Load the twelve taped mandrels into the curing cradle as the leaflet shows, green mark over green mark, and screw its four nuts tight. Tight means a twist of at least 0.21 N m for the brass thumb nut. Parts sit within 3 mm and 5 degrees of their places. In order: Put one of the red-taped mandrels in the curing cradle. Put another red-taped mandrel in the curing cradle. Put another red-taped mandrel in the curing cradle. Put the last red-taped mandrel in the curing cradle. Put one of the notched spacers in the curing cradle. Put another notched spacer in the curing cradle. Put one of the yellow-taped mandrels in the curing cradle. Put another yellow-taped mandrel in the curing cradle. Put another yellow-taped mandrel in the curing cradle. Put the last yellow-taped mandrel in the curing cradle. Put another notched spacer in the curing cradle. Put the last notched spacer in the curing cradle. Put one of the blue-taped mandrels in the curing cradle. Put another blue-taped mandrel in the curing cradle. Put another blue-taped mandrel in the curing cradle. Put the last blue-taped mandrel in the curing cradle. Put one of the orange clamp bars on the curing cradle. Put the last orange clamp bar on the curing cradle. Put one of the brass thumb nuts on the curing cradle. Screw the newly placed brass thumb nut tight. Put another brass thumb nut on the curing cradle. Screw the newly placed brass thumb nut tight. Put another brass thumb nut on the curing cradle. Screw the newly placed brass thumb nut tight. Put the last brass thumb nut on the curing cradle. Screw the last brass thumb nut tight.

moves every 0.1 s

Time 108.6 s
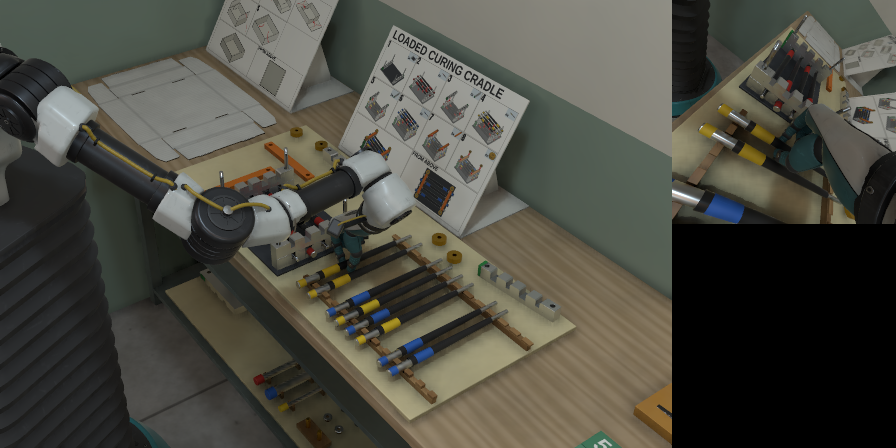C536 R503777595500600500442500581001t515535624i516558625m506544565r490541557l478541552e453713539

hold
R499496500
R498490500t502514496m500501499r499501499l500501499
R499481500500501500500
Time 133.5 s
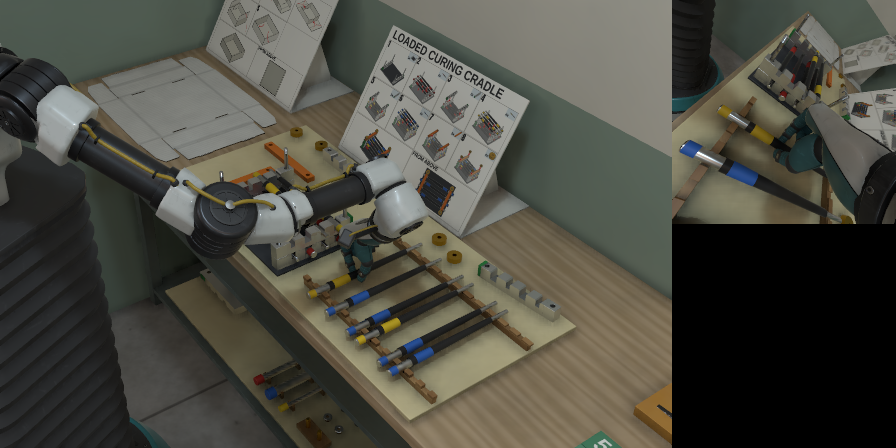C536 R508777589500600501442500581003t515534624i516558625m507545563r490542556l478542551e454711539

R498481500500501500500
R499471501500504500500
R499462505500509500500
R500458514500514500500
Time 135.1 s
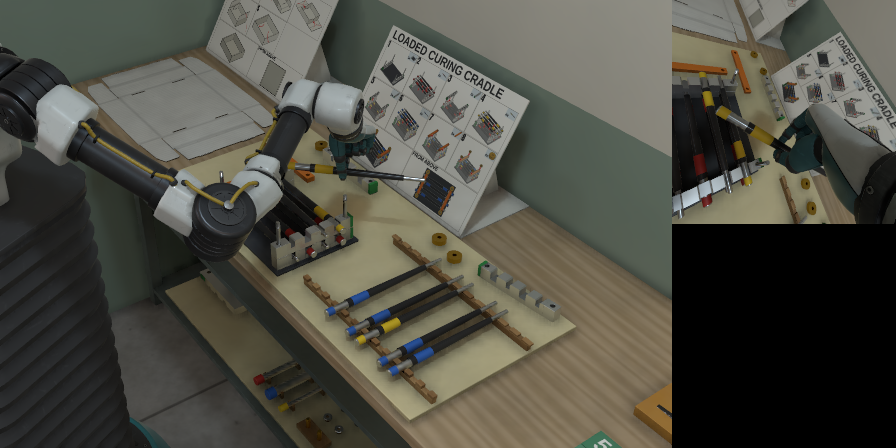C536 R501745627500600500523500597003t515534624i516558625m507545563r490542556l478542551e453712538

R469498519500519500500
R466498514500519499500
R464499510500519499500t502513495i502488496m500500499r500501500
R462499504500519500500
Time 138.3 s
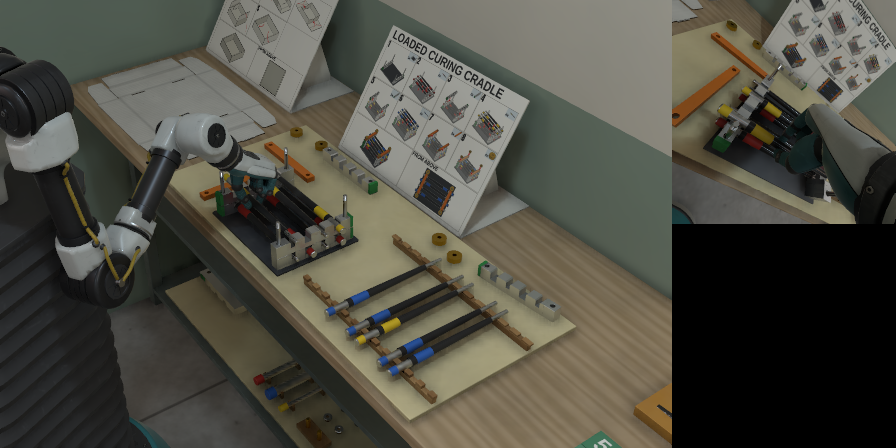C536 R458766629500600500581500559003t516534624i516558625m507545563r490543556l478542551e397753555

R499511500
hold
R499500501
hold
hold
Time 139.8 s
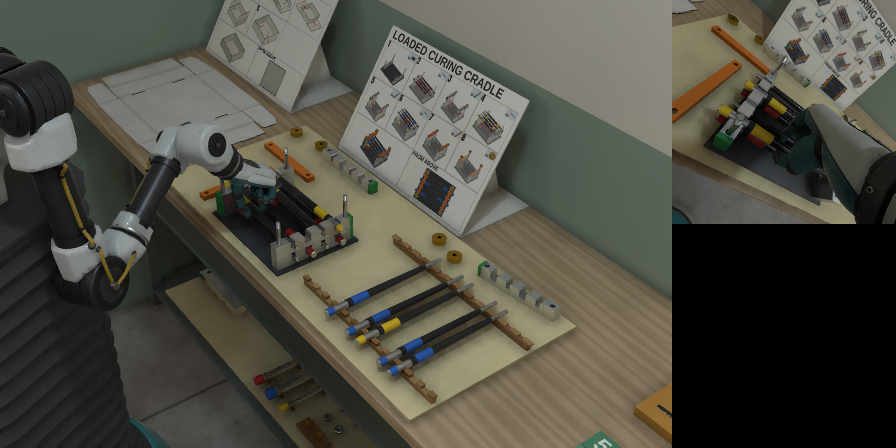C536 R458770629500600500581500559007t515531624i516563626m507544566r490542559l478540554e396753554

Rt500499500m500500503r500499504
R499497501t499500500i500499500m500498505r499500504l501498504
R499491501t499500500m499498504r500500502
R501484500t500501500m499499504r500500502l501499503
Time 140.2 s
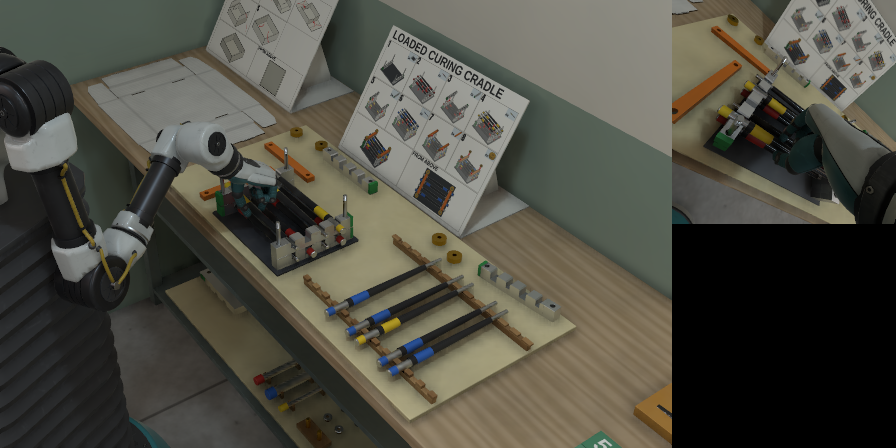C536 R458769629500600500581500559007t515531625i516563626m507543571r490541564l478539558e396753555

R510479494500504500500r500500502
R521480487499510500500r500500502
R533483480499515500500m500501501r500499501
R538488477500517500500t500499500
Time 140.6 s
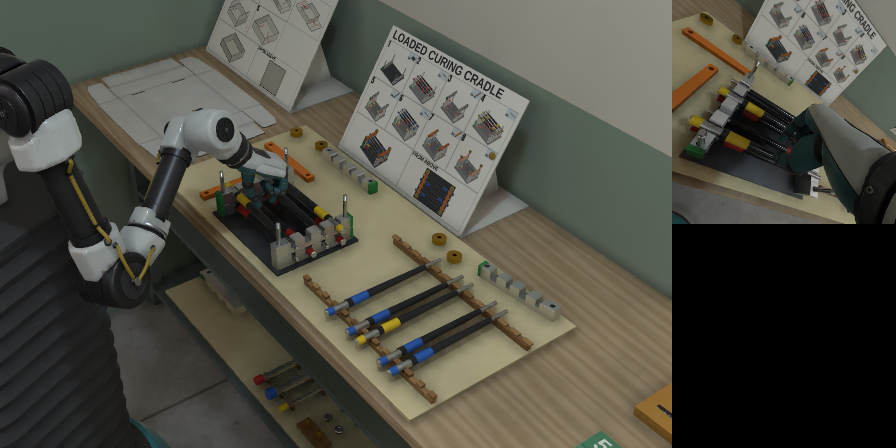C536 R466761624500600500587500549006t515532625i516563626m506543573r490541566l479539559e409750551

R539492475500518500500
R536494475500519499500
R533495475500519499500
R531496475500519500500
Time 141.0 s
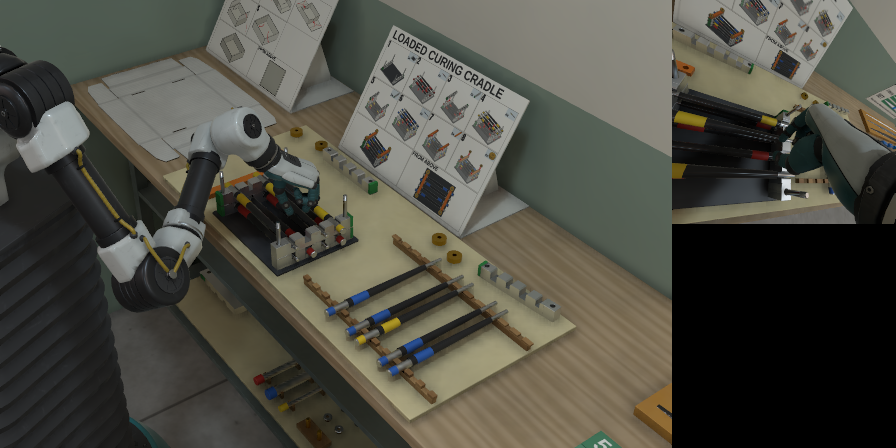C536 R480759615500600500596500527007t515531625i516562626m506543574r490540566l479539559e425740539

R530497475499519500500
R529497475499519500500
R527498476500519499500
R526498475500519499500
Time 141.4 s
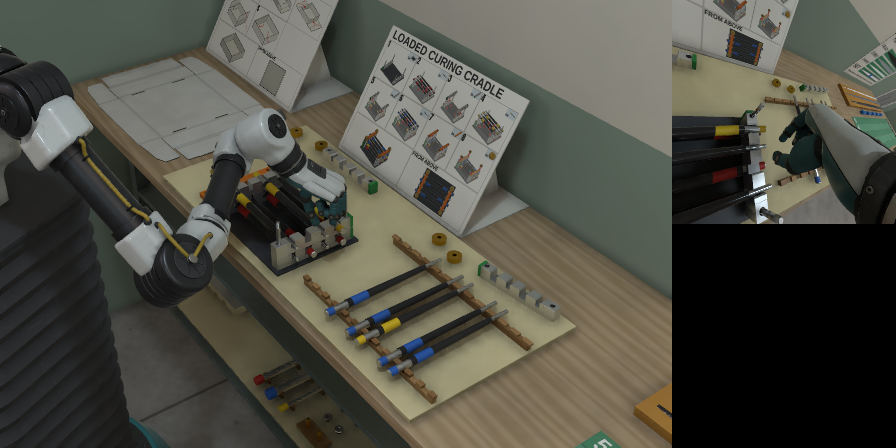C536 R494759603500600500600500497007t515531625i516562626m506543574r490540566l479539559e436729532

R525498475500519500500
R525498474500519500500
R525499473499519500500
R524499472499519499500
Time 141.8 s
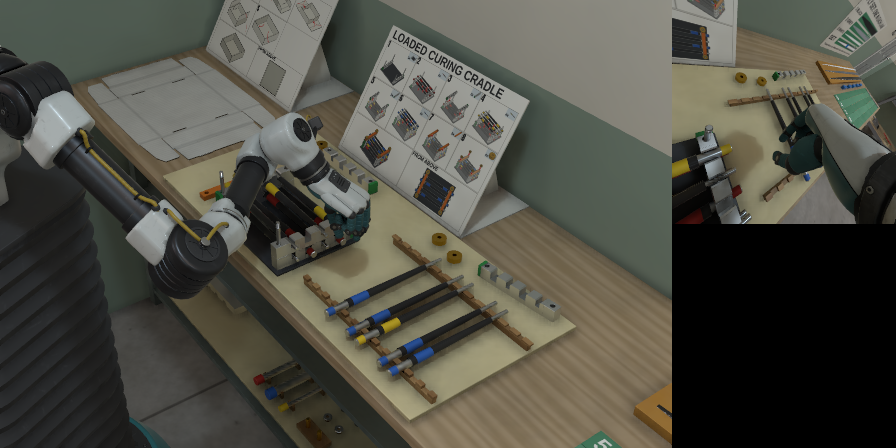C536 R505759592500600500595500470007t515531625i516562626m506543574r490540566l479539559e443720528

R524499471500519499500
R524500469500519500500
R524501468499519500500
R524502467499519500500
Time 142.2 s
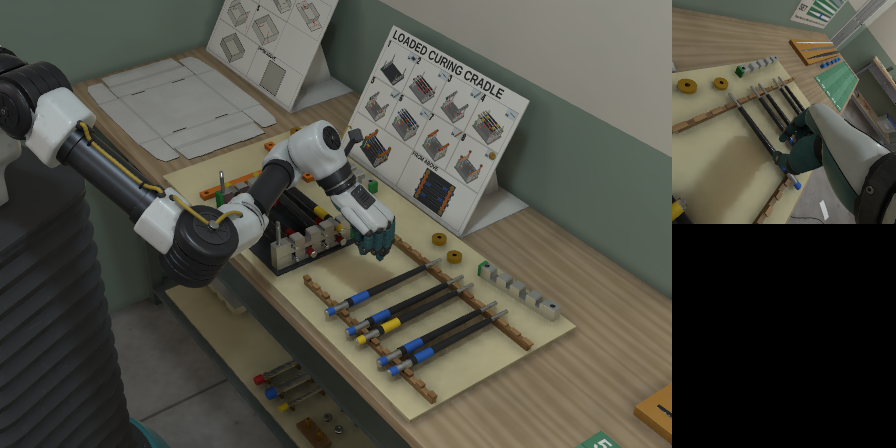C536 R516760580500600500584500445007t515531625i516562626m506543574r490540566l479539559e447713526

R524504464500519500500
R523506462500518499500
R520510464499516499500
R517514469499514500500
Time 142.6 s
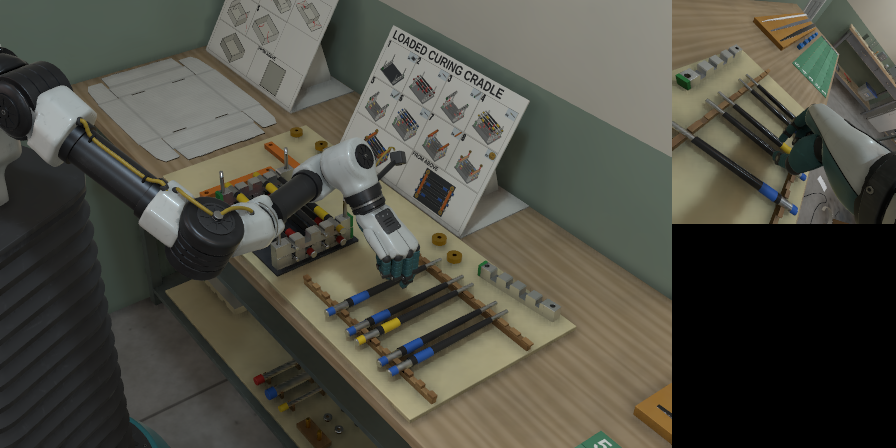C536 R526763565500600500567500426007t515531625i516562626m506543574r490540566l479539559e449710527

R511515479500510500500
R505514489500506499500
R501508496500503499500
hold
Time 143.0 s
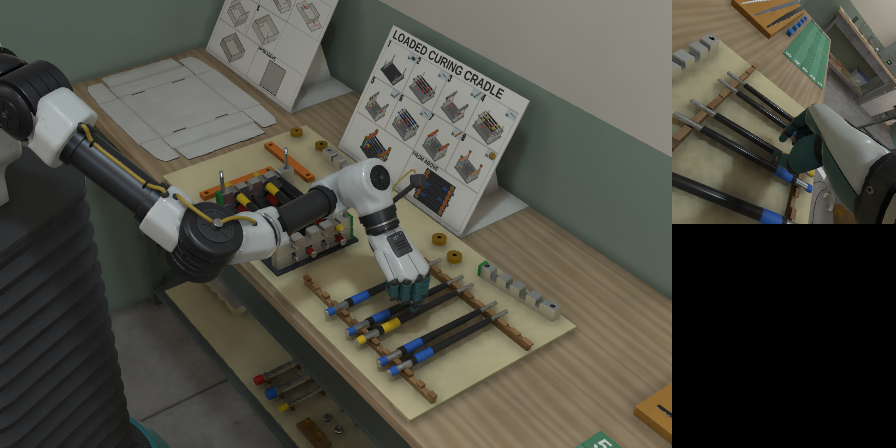C536 R530769559500600500559500419007t515531625i516562626m506543574r490540566l479539559e448715530

hold
hold
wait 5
R499497499
hold
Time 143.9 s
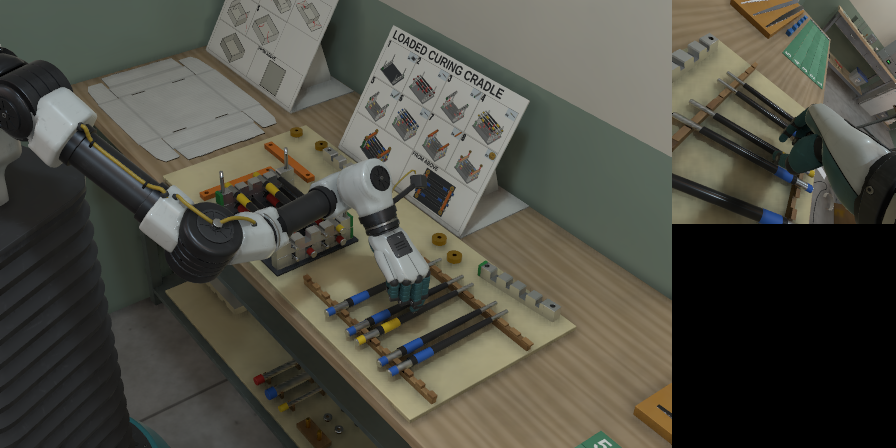C536 R530769558500600500559500419007t515531625i516562626m506543574r490540566l479539559e448715530

hold
hold
R499504499
R499511499
R499516499
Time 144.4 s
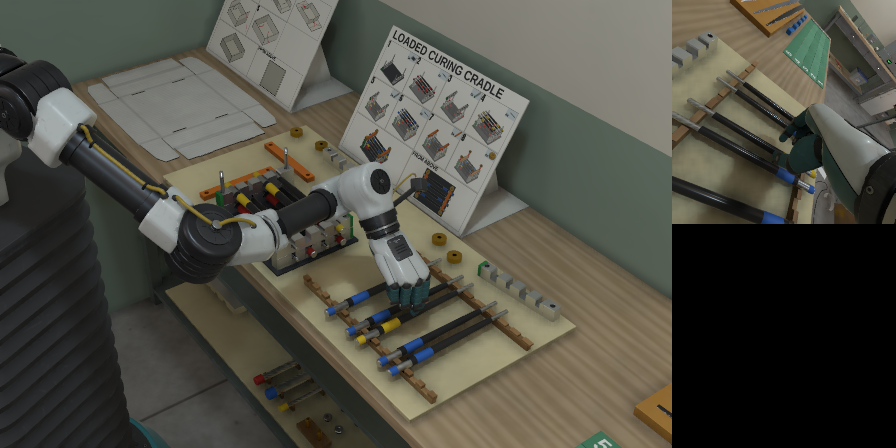C536 R530771558500600500559500419007t515531625i516562626m506543574r490540566l479539559e448716531

R499516500
R499512500
R499507500
hold
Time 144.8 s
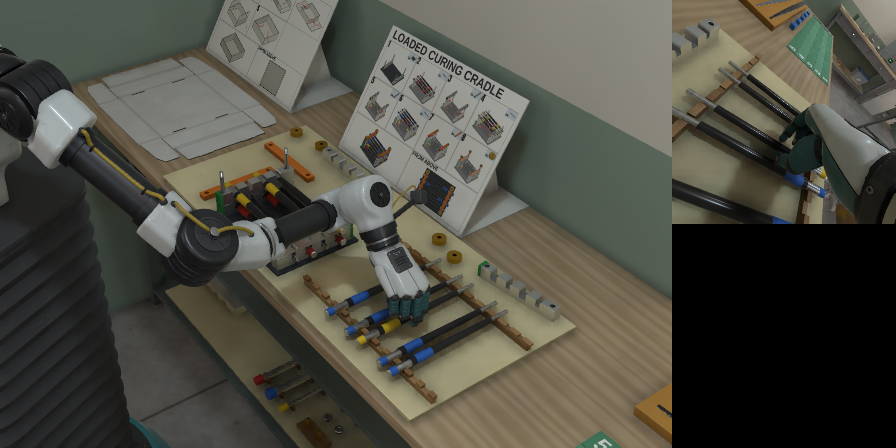C536 R530777558500600500559500419007t515531624i516562626m506543574r490540566l479539559e446720534

hold
hold
Ri500494500
hold
Ri500494500
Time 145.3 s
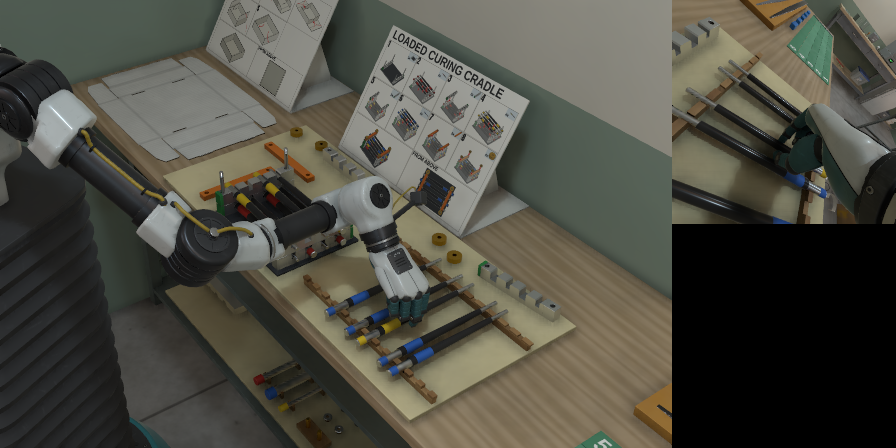C536 R530777558500600500559500419005t515531624i516559626m506543574r490540566l479539559e446720534

Rt500501500i500497499
Rt501507498i501493497m500500499r500500499l500500499
Rt501512497i502489496m500500497r500500497l500500498
Rt501514496i502487496l501500497
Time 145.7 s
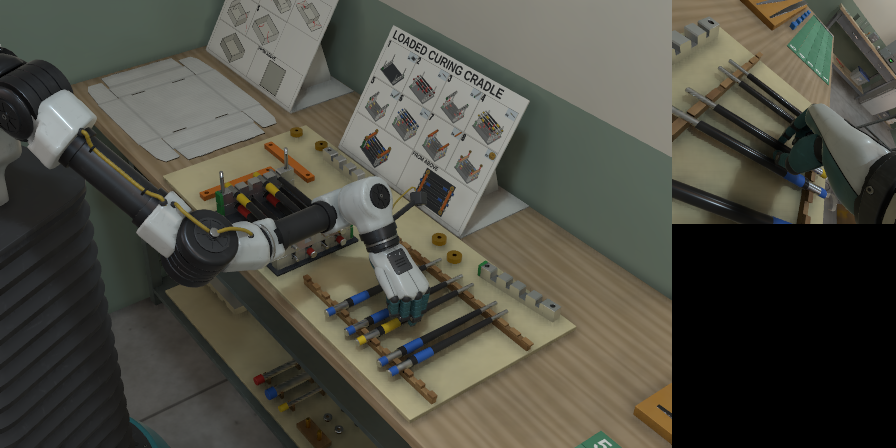C536 R530777558500600500559500419003t515532624i516557625m506544573r490540565l479539558e446720534

Ri502488496m500500497r500500497
Rm500500497r500500497l501501497
Rm500500497
Rm500500497r500500497l500500498
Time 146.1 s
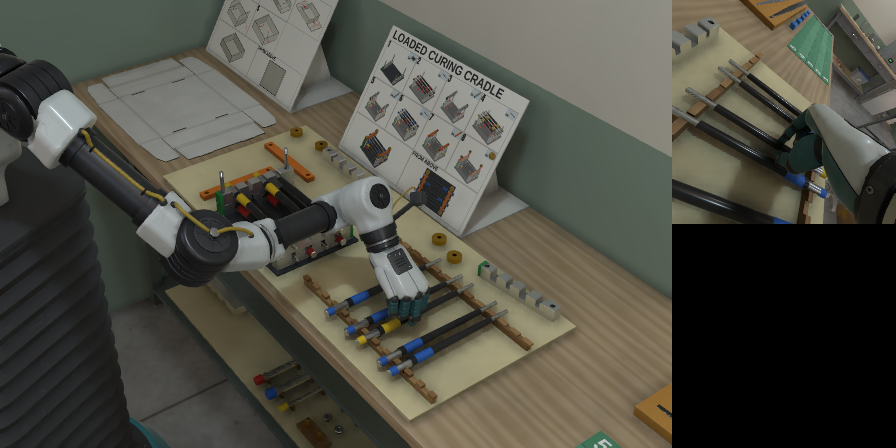C536 R530777558500600500559500419003t515533624i516557626m506544569r490540561l479540555e446721534

Rm500500497r500500497l500500498
hold
R498494500m500500497r500501498l500501498
R498487500
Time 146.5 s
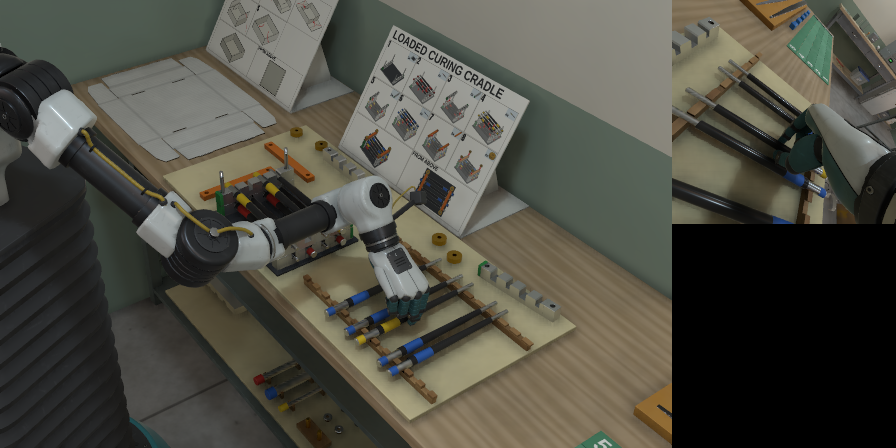C536 R530777558500600500559500419003t515533624i516557626m506544566r490541558l479540552e446720534

R499475501500498500500m500500497r500501498l500501499
R499465503500495500500
R499457510500490500500
R497454520500485500500t502513496m500501499r499502499l500501499
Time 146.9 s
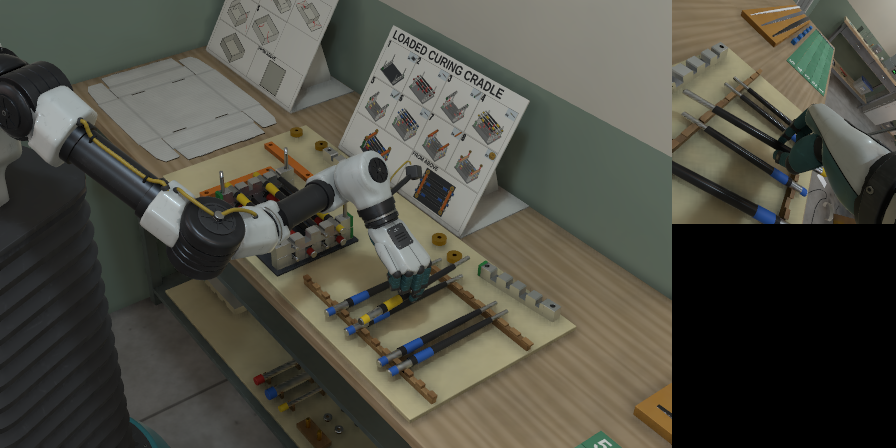C536 R530763561501600500567500425003t515533624i516557626m506544563r490541556l478541552e450710527

R495458529500482501500
R493466535500481501500
R491474538500481501500
R490479538500481500500
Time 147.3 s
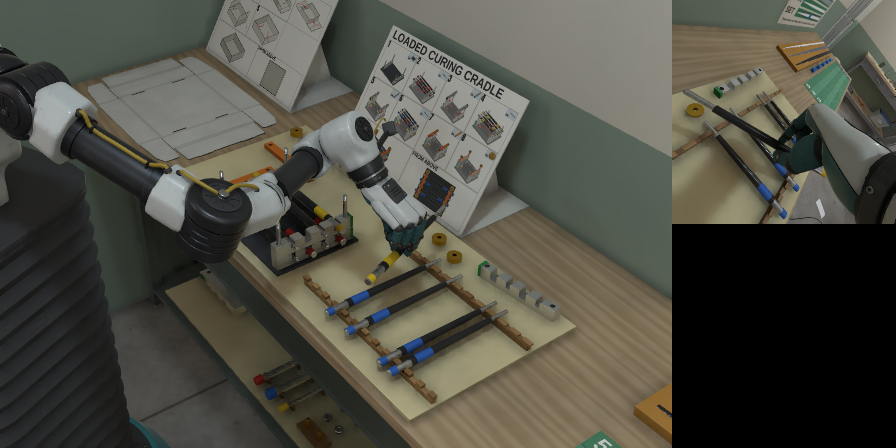C536 R527750575500600499584500446003t515533624i516557626m506545563r490543556l478542551e453700525

R488485537500481500500
R486487537500480500500
R484490537500480500500
R482492535500481500500
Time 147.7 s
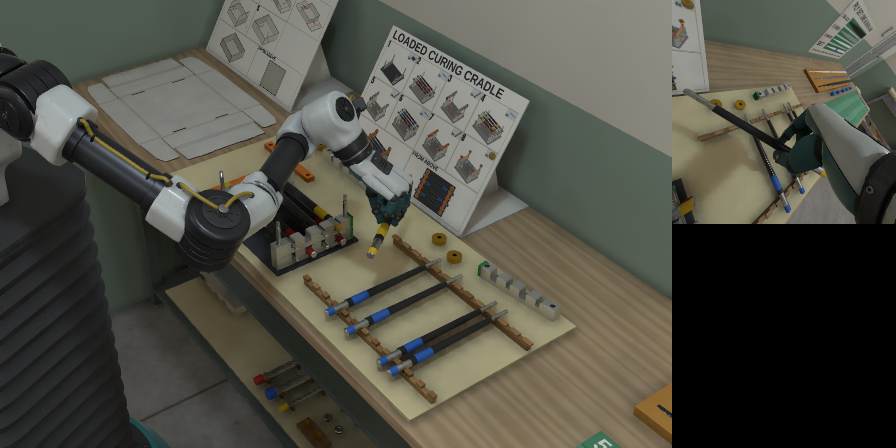C536 R521746590500600499596500471003t515533624i516557626m506545563r490543556l478542551e452709530

R480494534501481500500
R478496533501481500500
R476497531500481500500
R474498529500481500500
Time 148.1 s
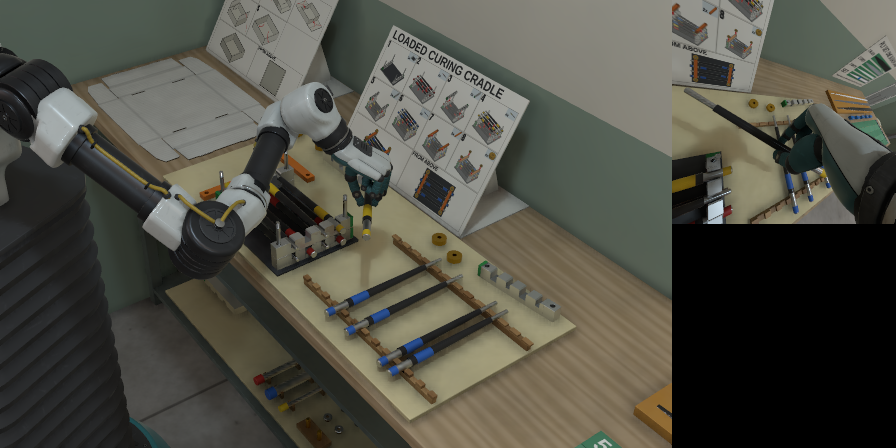C536 R512745603500600499600500498003t515533624i516557626m506545563r490543556l478542551e449717535

R471498528501481500500
R468498527501481500500
R466498526500481500500
R464499524500481500500
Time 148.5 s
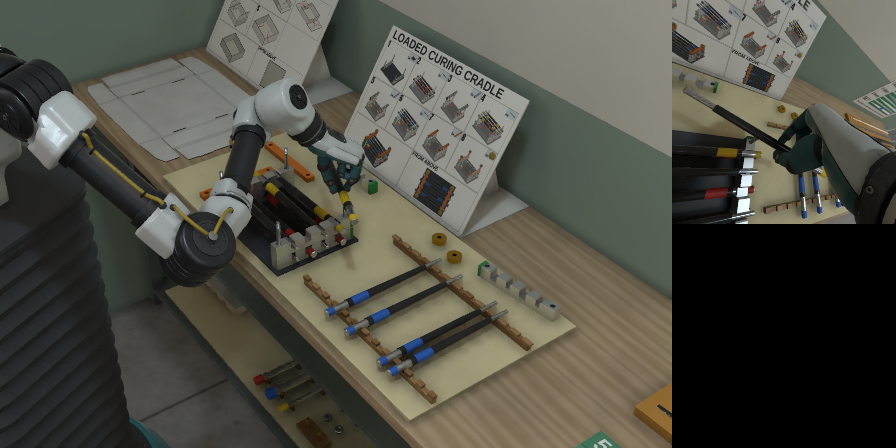C536 R501745612500600499598500522003t515533624i516557626m506545563r490543556l478542551e444724537

R461500523500481500500
R457500521500481501500
R456501519500482501500
R458502515500485500500
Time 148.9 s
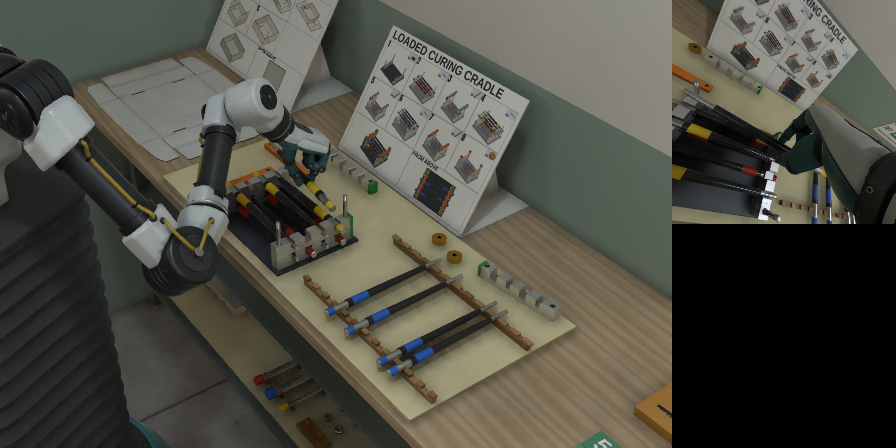C536 R482746621500600499587500550003t515533624i516557626m506545563r490543556l478542551e436733541

R464504512500488500500
R474504508500492501500
R484504504500495501500
R493501502
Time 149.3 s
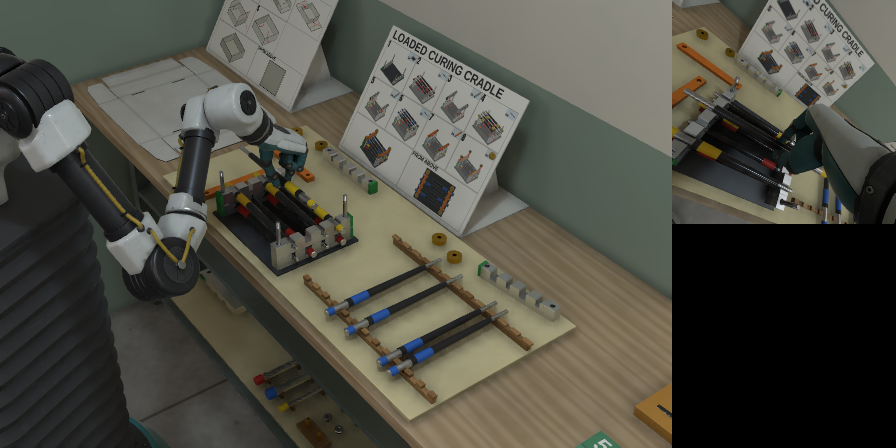C536 R473749624500600499581501558003t515533624i516557626m506545563r490543556l478542551e427740545

hold
hold
hold
hold
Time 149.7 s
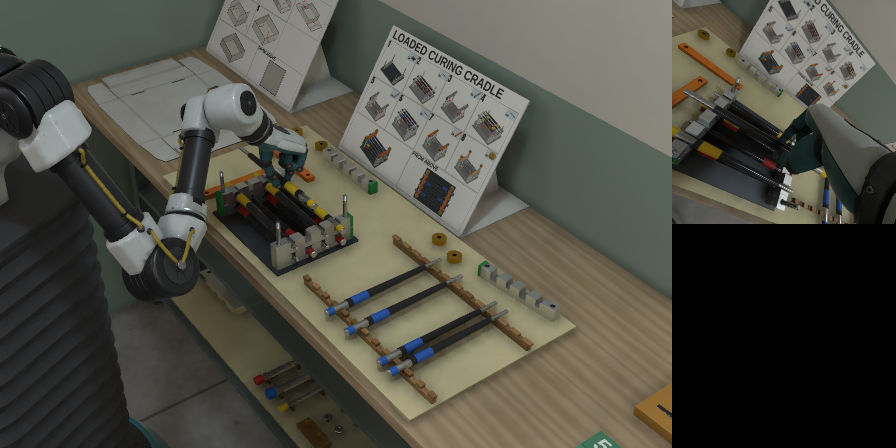C536 R473749624500600499581501558003t515533624i516557626m506545563r490543556l478542551e427740545

hold
hold
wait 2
R498499501
hold
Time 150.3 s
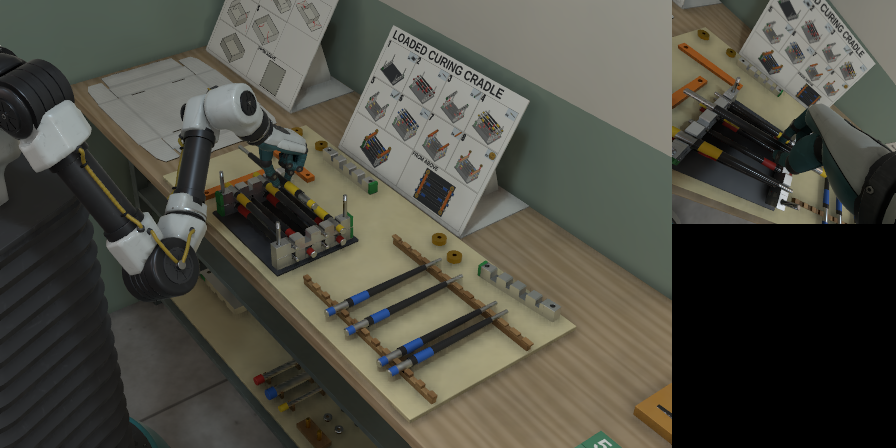C536 R473749624500600499581501558003t515533624i516557626m506545563r490543556l478542551e427740546

hold
R499498501
hold
R499499500
R499508499501501500500
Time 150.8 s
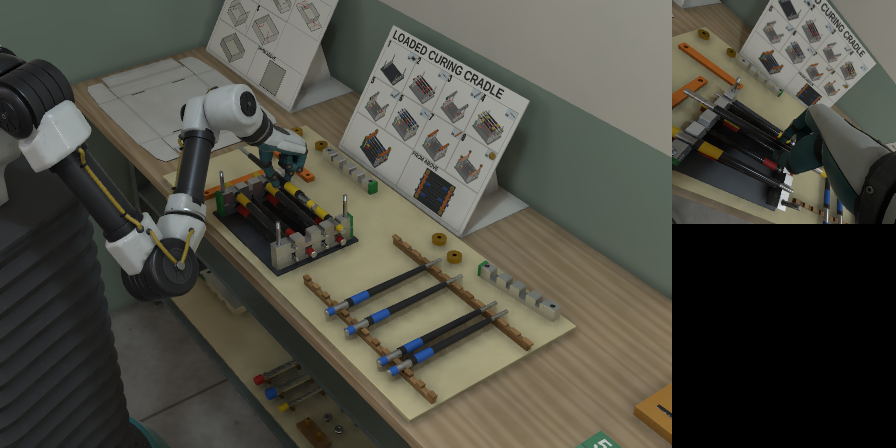C536 R473749624500600499581501558003t515533624i516557626m506545563r490543556l478542551e427741546

R498518499
R498528499501501499500
R498532500
R499531500
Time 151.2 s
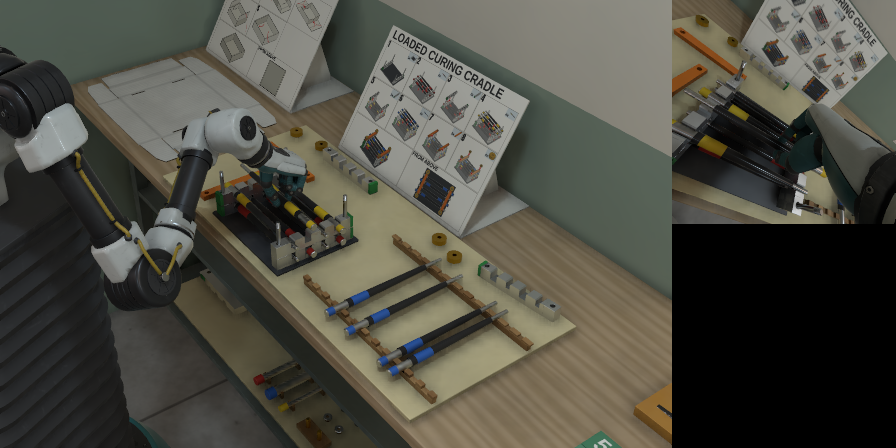C536 R472762624500600501582500557003t515533624i516557626m506545563r490543556l478542551e420744543

R499526501
R499519501
R499510501500500500500
R499505500t503514496
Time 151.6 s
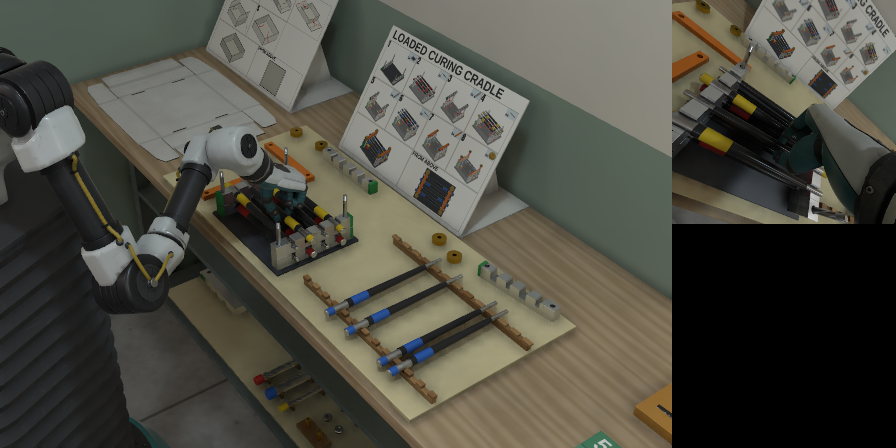C536 R472769624500600500582500557003t515532624i516556625m506545563r490543556l478542551e415746543

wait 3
Rt501510497i501492497
Rt500503499i500497499
Rt500499500i500501500
Rt500497500i500503500
Rt501497500i500503500
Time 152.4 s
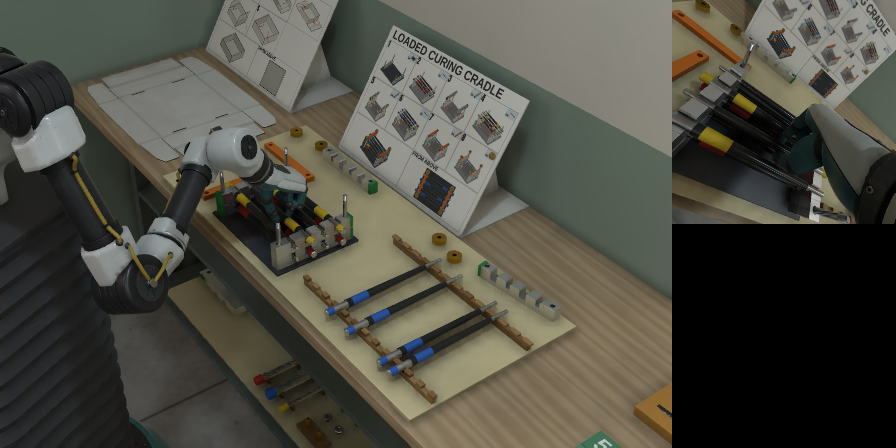C536 R472770624500600500582500557006t515530625i516558625m506545563r490543556l478542551e415746543

hold
Ri499504500m500500501r500500501l500500501
Rt499502500m500498504r500498504l500499504
Rm500497505r500499503l500499503
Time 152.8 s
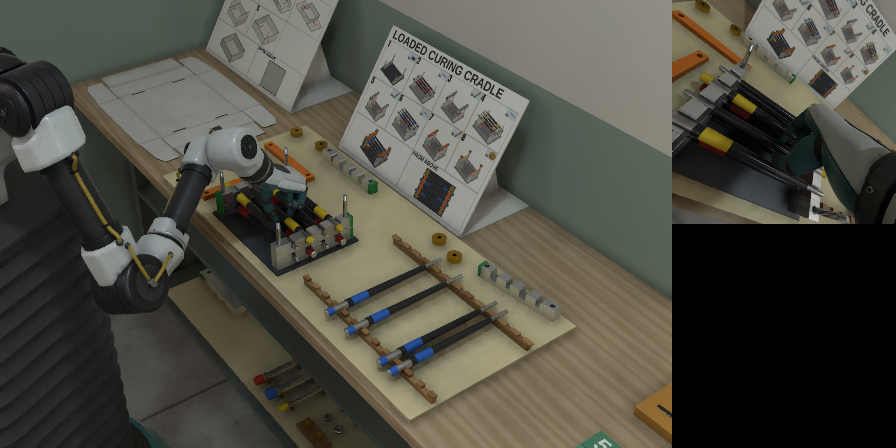C536 R472769624500600500582500557009t516528624i516561625m506545564r490542557l478541552e415746543

Rm500499507r500497504l501498505
Rr500498503
Ri500502500r500499503
Rm500501502l500500502
